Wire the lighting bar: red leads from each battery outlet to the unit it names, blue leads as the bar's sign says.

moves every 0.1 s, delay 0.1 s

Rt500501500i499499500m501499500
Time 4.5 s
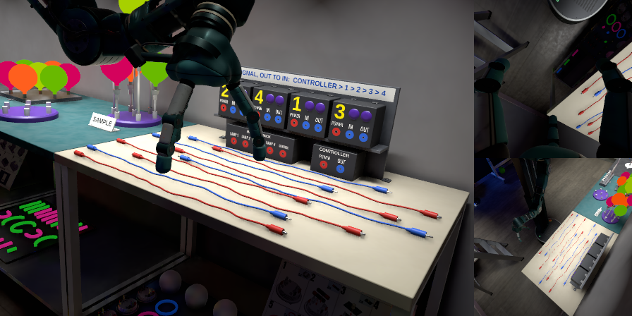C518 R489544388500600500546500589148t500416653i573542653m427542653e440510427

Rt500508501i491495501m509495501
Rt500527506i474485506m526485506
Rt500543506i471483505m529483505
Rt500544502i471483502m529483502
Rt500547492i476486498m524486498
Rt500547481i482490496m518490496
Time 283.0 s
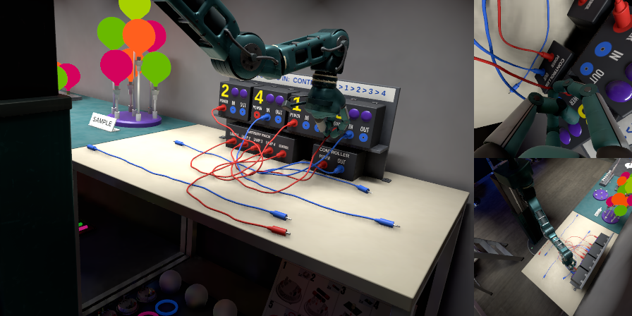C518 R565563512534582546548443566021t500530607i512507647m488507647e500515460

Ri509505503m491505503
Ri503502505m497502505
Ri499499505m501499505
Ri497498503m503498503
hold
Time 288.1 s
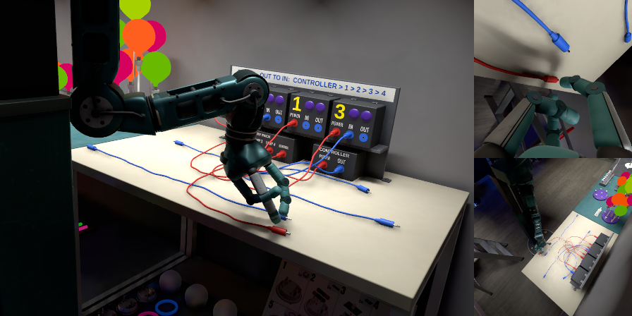C518 R522586429551582474573443463033t500530607i519511652m481511652e442539422

hold
hold
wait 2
R500508500
R500516500
R500517500
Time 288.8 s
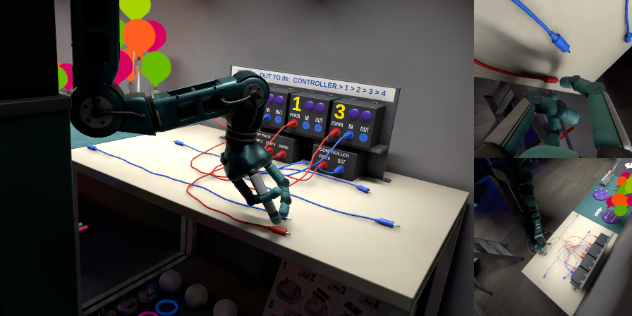C518 R523588429552582474573442463033t500530607i519511652m481511652e442539422

R500513500
R500507500
hold
R499500500
hold
hold
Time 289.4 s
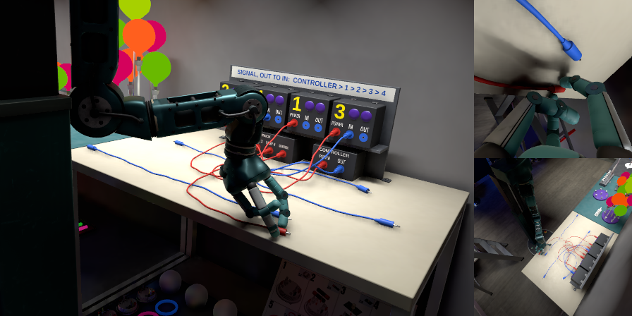C518 R523593429552582474573442463033t500530607i519511652m481511652e442539422

R500500500499501501500
hold
R501500500500500500500
hold
R500500500
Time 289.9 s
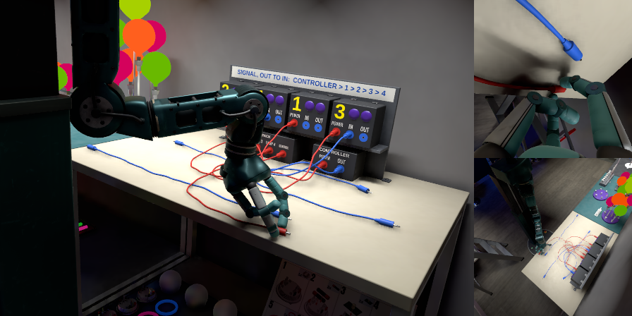C518 R523593429551582474573443463033t500530607i519511652m481511652e442539422

hold
Ri491495500m509495500
Ri478487488m523487488
Ri477487486m523487486
Ri477487483m523487483
Ri477487483m523487483
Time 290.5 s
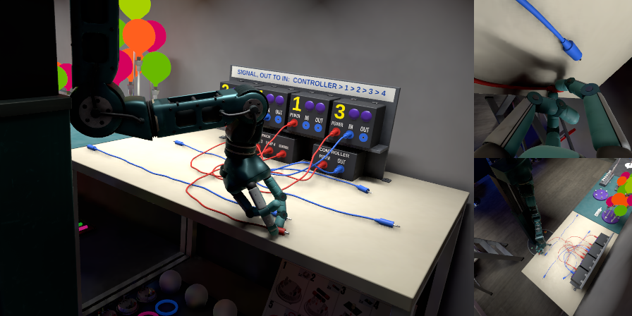C518 R523593429551582474573442463021t500530607i511507650m488507650e442539422

Rm523487483
hold
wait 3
R500485500501500498500
R500470501502500494500
R500462505504501489500
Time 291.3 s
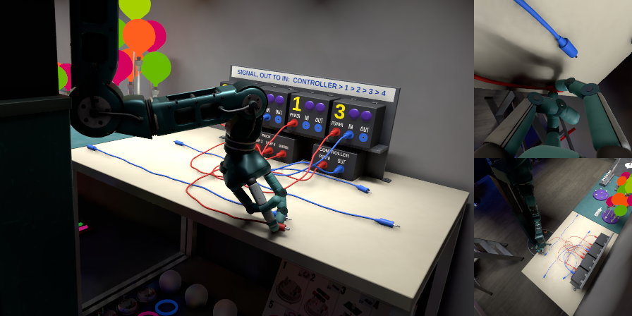C518 R523587429554580475571440462021t500530607i511507650m489507650e440539421

R499464512505500486500
R501470523505495486500
R502477533504488489500
R503483540503485491500
R504485544503484492500
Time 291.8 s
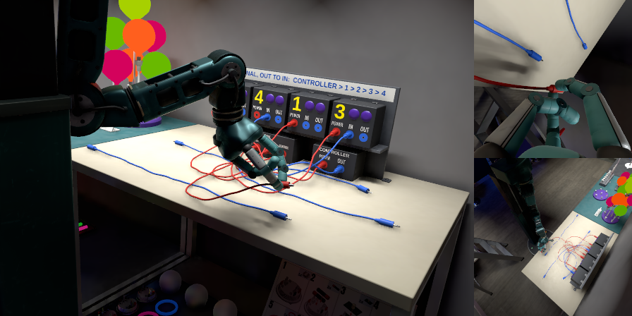C518 R524572443573568489561429466021t500530607i511507650m489507650e435538418

R504486546503483492500
R504486546503483493500
R503487546502483494500
R504487546502483494500
R502487546501482495500
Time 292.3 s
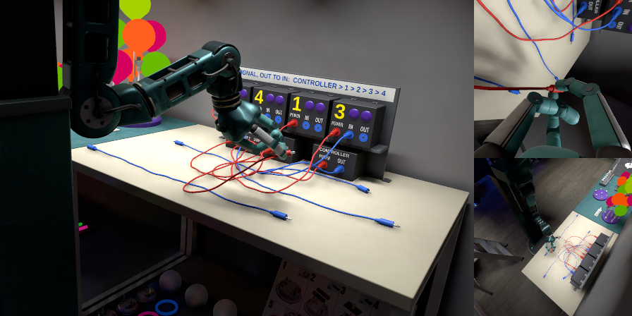C518 R527564468580558515560422482021t500530607i511507650m489507650e441539419

R500488546500482496500
R496489547499482496500
R493490547498482497500
R491492547498482497500
R489493547498482498500
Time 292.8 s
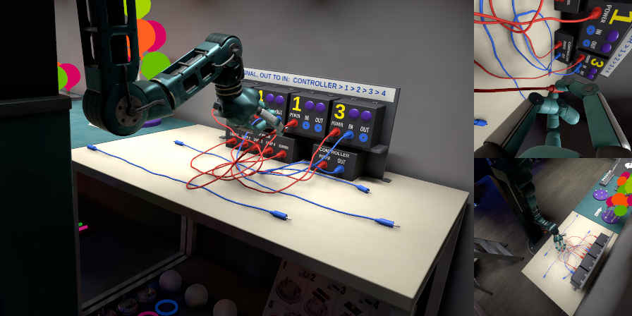C518 R525558494575553540557418503021t500530607i511507650m489507650e450539428

R485495547497482498500
R483496546496482499500
R480497546496482499500
R479497545495483500500
R479497545494483500500
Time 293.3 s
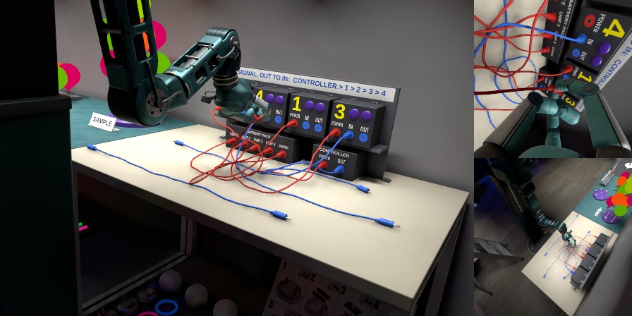C518 R516556520560556558550418527021t500530607i511507650m489507650e457536441

R480498544493483500500
R484501541492484501500
R490504538491485502500
R499509537489490504500
R505514535486496506500
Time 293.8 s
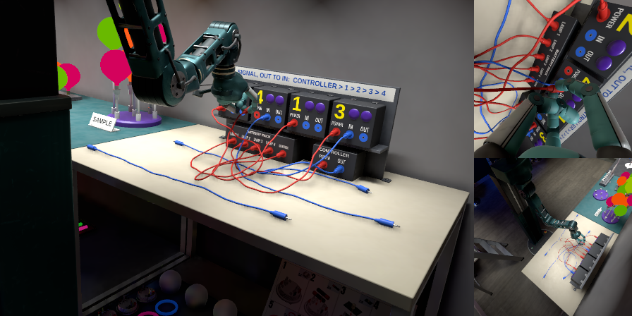C518 R509558542542567561543426552021t500530607i511507650m489507650e464528460

R507511524486499507500
R506507513487500506500
R505505506490500505500
R504503504493500503500
R502502501496500502500
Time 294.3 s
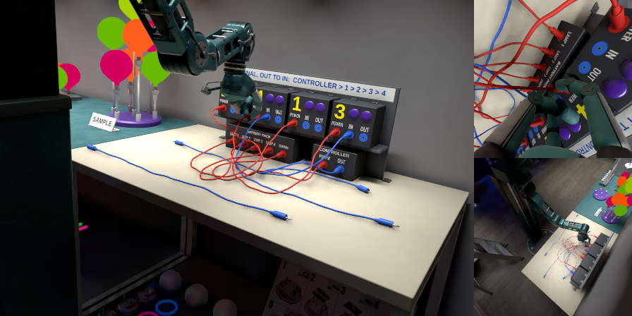C518 R512563549534582546549442566021t500530607i511507650m489507650e472515476

hold
R500500500
hold
hold
R502499502
R504498505499500500500
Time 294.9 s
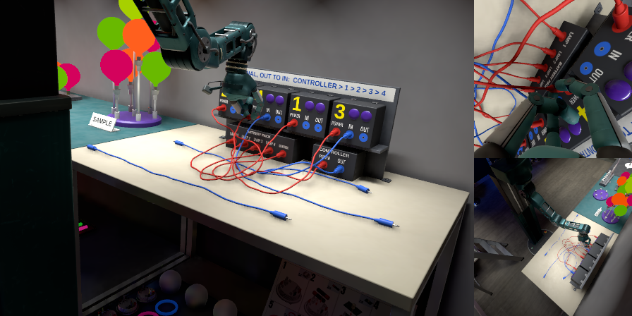C518 R512563550533583545549444567021t500530607i511507650m489507650e473514477

R504498505
R503499504
R503500504
R502500503
R502500503
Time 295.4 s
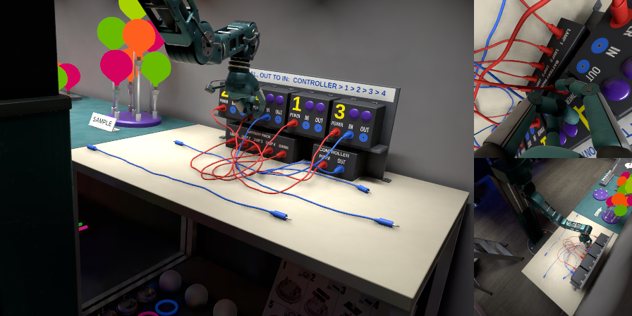C518 R514563552533583544549445567021t500530607i511507650m489507650e474511479

R503500504
hold
hold
R504500505
R505500507
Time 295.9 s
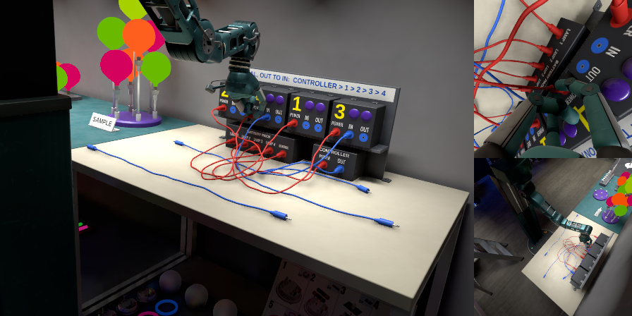C518 R514563552533583544549445567021t500530607i511507650m489507650e474510480

R506500508
R506500508
R507499510501500500500
R508499511
R508499511
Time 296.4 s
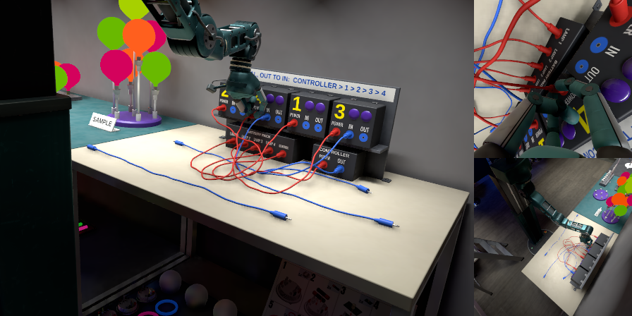C518 R515563553532584544549445568021t500530607i511507650m489507650e476507482

R508500510
hold
hold
hold
R506500508
R504500505
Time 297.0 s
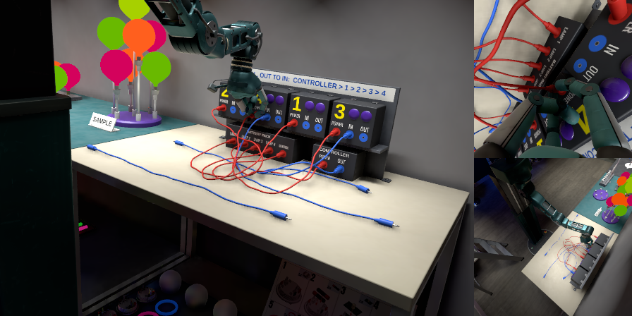C518 R515563554532584544550446568021t500530607i511507650m489506650e476506483

R502500502
R502500502
R502500502
hold
hold
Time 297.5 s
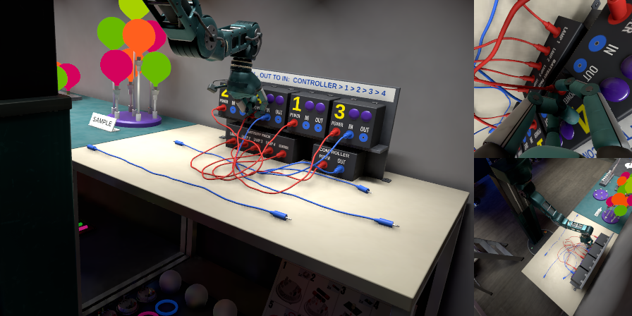C518 R515563554533583544549445567021t500530607i511507650m489506650e475508481

Ri494497495m505497495
Ri512507498m488507498
hold
Ri512507497m488507497
Ri505503502m495503502
Ri499499504m501499504
